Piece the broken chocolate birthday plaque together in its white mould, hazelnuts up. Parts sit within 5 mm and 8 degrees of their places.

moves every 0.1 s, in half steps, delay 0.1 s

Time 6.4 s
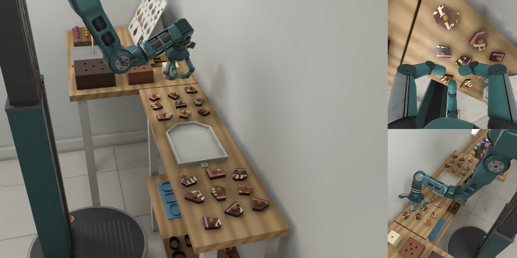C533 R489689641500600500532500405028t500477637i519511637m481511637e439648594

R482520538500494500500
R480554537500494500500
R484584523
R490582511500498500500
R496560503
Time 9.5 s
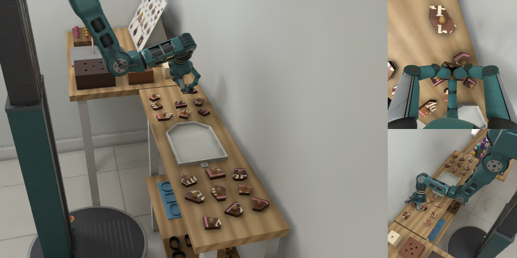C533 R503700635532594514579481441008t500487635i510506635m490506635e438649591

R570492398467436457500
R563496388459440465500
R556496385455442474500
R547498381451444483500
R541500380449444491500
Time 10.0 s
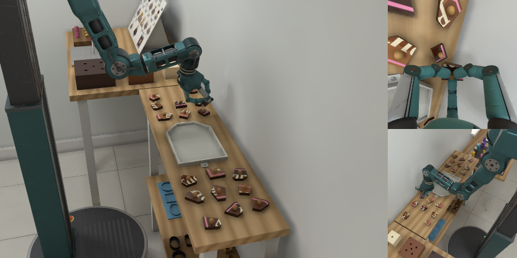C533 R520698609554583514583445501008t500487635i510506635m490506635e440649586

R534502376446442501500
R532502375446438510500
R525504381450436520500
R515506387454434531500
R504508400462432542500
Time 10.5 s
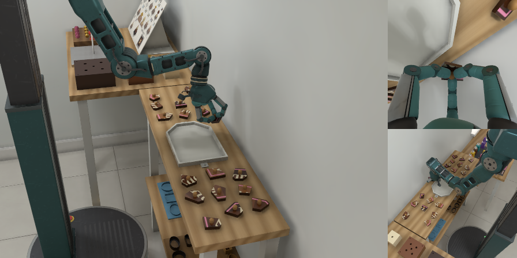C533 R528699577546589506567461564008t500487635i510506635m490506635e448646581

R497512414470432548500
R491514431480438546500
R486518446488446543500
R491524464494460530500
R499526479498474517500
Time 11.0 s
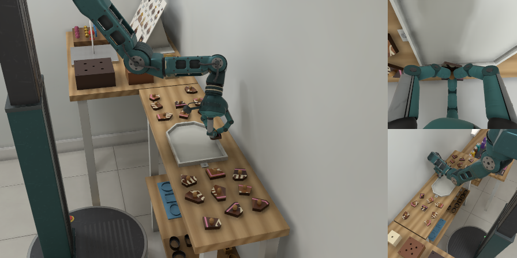C533 R526702557508600500528497596008t500487635i510506635m490506635e461639577

R502520492499486506500
R501510498
hold
R500502500
hold
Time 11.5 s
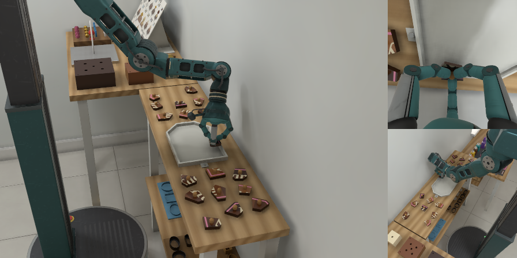C533 R525707554500600500515500599008t500487635i510506635m490506635e464637576

R500500500
hold
hold
R498504499500502500500
R496510498500504500500
R496516498
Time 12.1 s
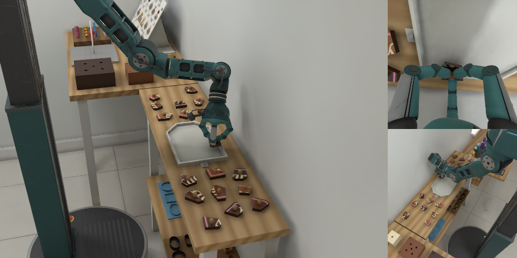C533 R525707554500600500516500599008t500487635i510506635m490506635e464637576

R500518500
R500518500
R500514500
R499508502
hold
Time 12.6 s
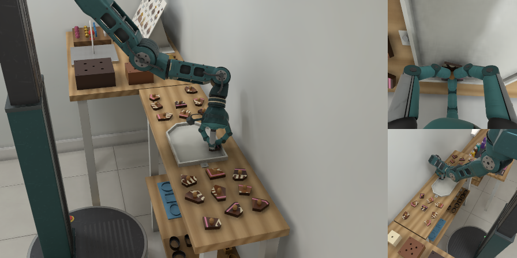C533 R525711553500600500517500599008t500487635i510506635m490506635e465636575

hold
hold
R500502500t500502499i496498497m504497497
Rt500501500i499500500m501500500
R500500500t500499500i501500500m499500500
R500494500t500498500i501501500m498501500
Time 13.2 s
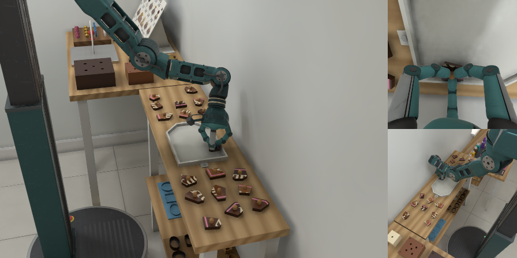C533 R525712554500600500517500599009t500486635i511506635m489506635e465636575

R498490499t500498499i502501499
R500486500t500497499i502501499m498501499
R500472504500498500500t500493500i507504500m494504500
R498460517500492500500t500494501i506504501m494504501
R493466555500474500500
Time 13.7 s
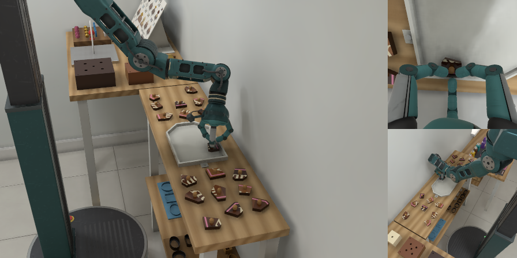C533 R525707554500600500516500599020t500480635i515509635m485509635e464637576

R488486592500458500500t500499501i503501501
R486498616500448500500
R486500620500446500500
R486500620500446500500
R486500620502448501500
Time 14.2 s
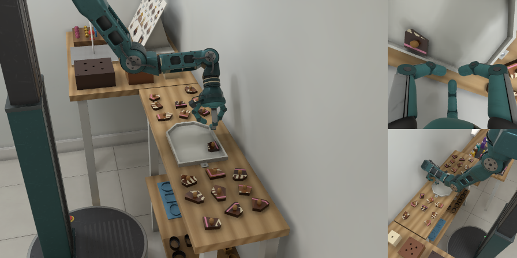C533 R522704579500600499477501597027t500478636i519511636m481511636e454643585

R484500619502450501500
R484500619502452501500
R483502608500456500500
R487506591501464498500
R492512563503476499500
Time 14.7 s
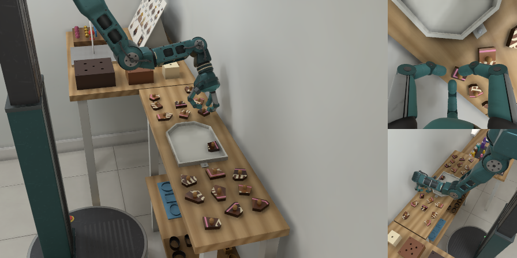C533 R518704608500600499439501579027t500478636i519511636m481511636e448645595

R495518538502484501500
R499516515
R500510504
hold
hold
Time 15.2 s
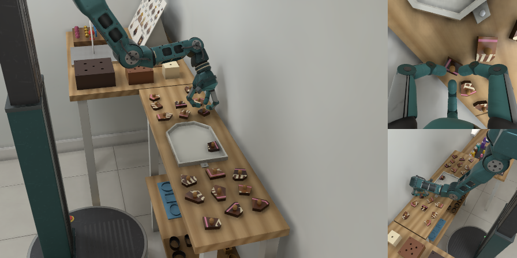C533 R517708615500600500432500573027t500478636i519511636m481511636e447644598

R500500500
hold
hold
R498510499t500506500i496498500m504498500
R496520498i491495500m509495500
R498524499
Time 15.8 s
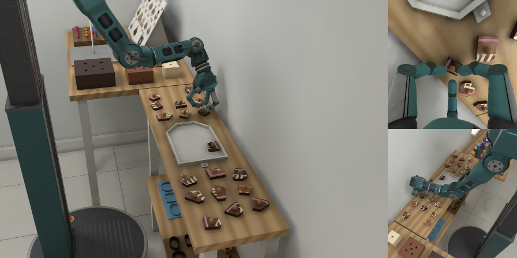C533 R517708615500600500432500573026t500479636i519511636m482510636e447644598

R500522500t500504500i496498500m504498500
R500516500t500503500i497498500m502499500
R500508500t500503500
R500504500t500500499i497498498m503498498
Rt500504496i492496494m508495494
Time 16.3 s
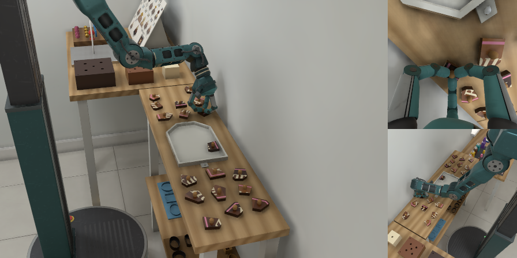C533 R517713615500600500432500573010t500486636i511507636m489506636e447644598

Rt500507494i488493490m512493490
R500498500i490494492m510494492
R501476498t500506496
R502456487500502500500t500505497i490495493m510495493
R508446455500508500500
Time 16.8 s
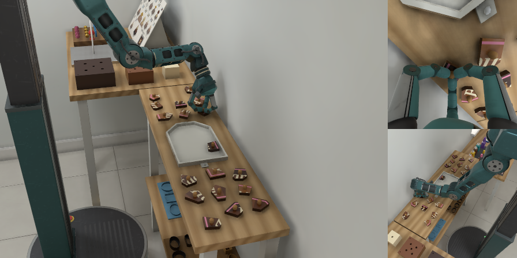C533 R517711615500600500432500573008t500486635i510506635m490506635e447644598

R513454419500516500500
R519472393500520500500
R521490383500522500500
R520500376500524500500
R519500378500524500500
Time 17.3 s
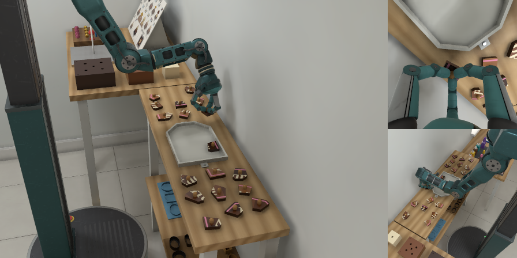C533 R520702595500600500442500582008t500486635i510506635m490506635e447646590

R519500378500524500500
R521500379498524499500
R521500379498524499500
R520500381498524499500
R518502391498522499500
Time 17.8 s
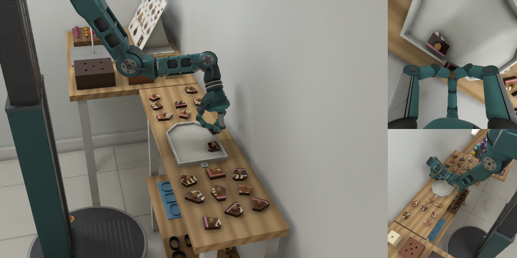C533 R525702564500600501461499592008t500486635i510506635m490506635e453644579

R513508409498518499500
R508516437498512499500
R506522465500508500500
R502518487
R502508496
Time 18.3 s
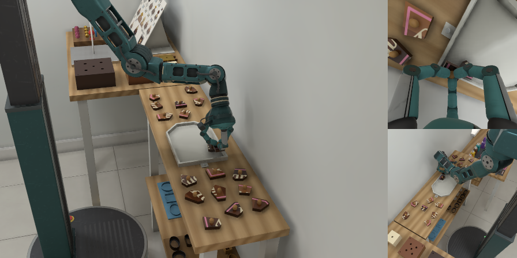C533 R529706544500600501474499597008t500486635i510506635m490506635e459639571

hold
R500502500
hold
hold
hold
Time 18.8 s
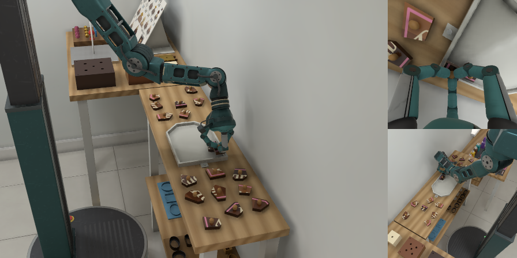C533 R529707543500600501475500597008t500486635i510506635m490506635e460639571

R498504504
R496508505500502500500
R496516503
R499518502t500504498
R500518500
R500514500
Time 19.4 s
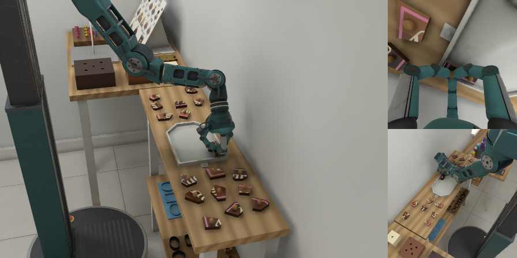C533 R528710544500600501476499597008t500486635i510506635m490506635e460639571

hold
hold
R500500500
hold
Rt500503498i493496495m507496495
Rt500501499i497499498m503499498
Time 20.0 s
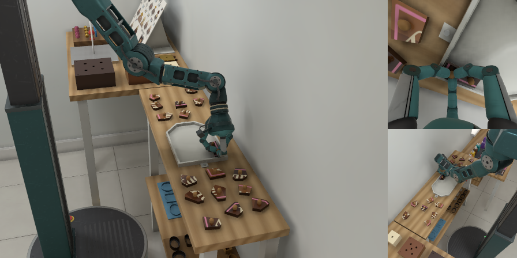C533 R528712544500600501475500597008t500486635i510506635m490506635e460639571

Rt500499500i501500500m499500500
Rt500499500i501501500m499501500
R500496500t500498500i502501500m498501500
R500492500t500498500i502501500m498501500
R501486498t500494500i506503500m494504500
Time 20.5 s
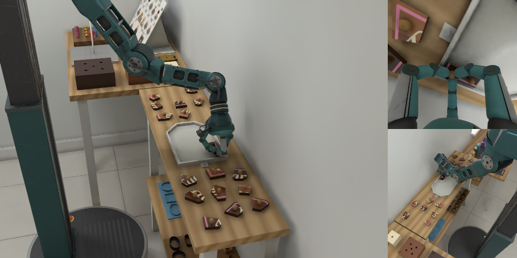C533 R528711543500600501475500597013t500484635i512507636m488507636e460639571

R499472493i506504500m493504500
R496460480499494502500t500496501i506503501m494503501
R491468445500480500500
R487484407500466500500
R485498393500462500500
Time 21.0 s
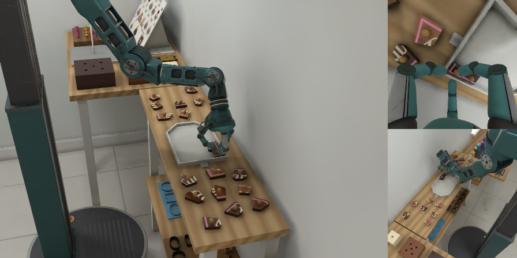C533 R527704536500600500467500594027t500478636i519511636m481511636e458640569

R487502403498464499500
R491512431498474499500
R493518459498484499500
R496516485
R499508497
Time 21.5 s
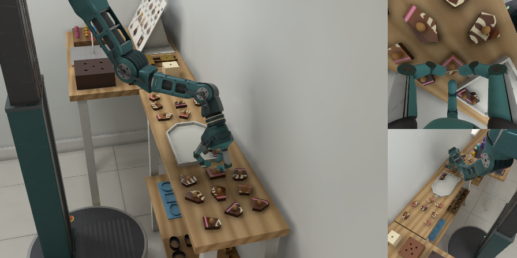C533 R525707517500600500446500584027t500478636i519511636m481511636e456639560

R500504500500500500500
R500502500
hold
hold
hold
